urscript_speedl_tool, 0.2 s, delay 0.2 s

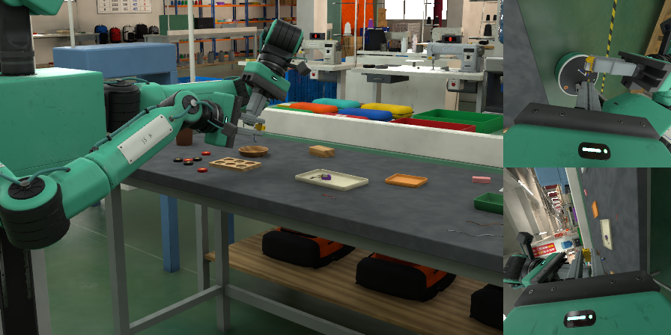R 9 255 1408, 75 27 60, -21 96 -17, 16. L -7 248 1455, -39 86 -32, -68 -50 -53, 1. Camera 458, 0 24 97, 100 1 0

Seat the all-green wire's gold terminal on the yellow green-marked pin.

speedl(in_tool([0.000, 0.000, 0.000, 0.00, 0.00, 0.00]), a=5) # right
rq_move(254) # right
speedl(in_tool([0.014, 0.001, 0.001, 0.00, 0.00, 0.00]), a=5) # left
rq_move(255) # left
